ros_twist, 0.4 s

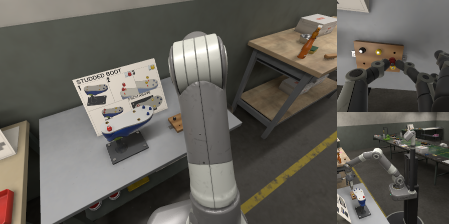R 613 -136 101, 1 0 -100, 32 -95 0, 10, tips 0 -19 176, 30 100 174, 0 15 178, -30 106 171. Base. Head -14 46. Camera 19 137 693, 68 -17 -72, -24 -97 0

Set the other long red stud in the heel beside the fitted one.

twist: {linear: {x: -0.066, y: 0.123, z: 0.201}, angular: {x: -0.01, y: 0.01, z: 2.00}}
gripper: {position: 0.000}
thumb: {thumb_x: 0.000, thumb_y: 0.000, thumb_z: 0.000}
index: {index_x: 0.000, index_y: 0.000, index_z: 0.000}
middle: {middle_x: 0.000, middle_y: 0.000, middle_z: 0.000}
ring: {ring_x: 0.000, ring_y: 0.000, ring_z: 0.000}
cmd_vel: {linear: {x: 0.000, y: 0.000}, angular: {z: 0.000}}
head: {pan: 0.00, tilt: 0.00}
